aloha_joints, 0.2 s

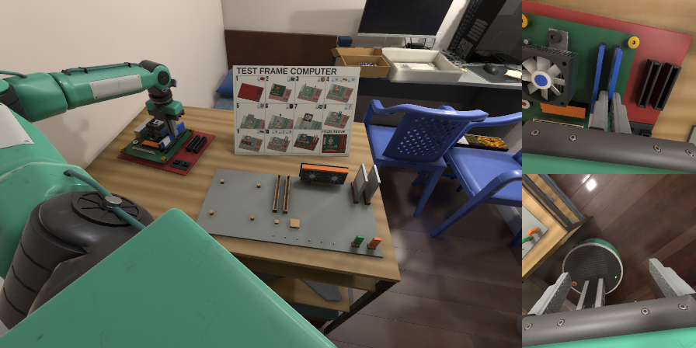R joints 113 56 -91 124 -69 98 -111, 442 -235 284, 0 0 -100, 0 -100 0, 110. L joints 44 94 -57 85 94 -78 13, 425 730 70, -1 1 -100, 37 -93 -1, 5. Torso joints 602. Base. Head 40 47. Camera 115 53 572, 52 44 -73, 64 -77 0
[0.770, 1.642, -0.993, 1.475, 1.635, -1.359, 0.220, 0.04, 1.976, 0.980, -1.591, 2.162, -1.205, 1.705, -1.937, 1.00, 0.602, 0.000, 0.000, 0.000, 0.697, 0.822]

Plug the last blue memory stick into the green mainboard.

[0.768, 1.647, -0.996, 1.479, 1.640, -1.350, 0.219, 0.00, 1.976, 0.980, -1.591, 2.162, -1.205, 1.705, -1.937, 1.00, 0.602, 0.000, 0.000, 0.000, 0.697, 0.822]
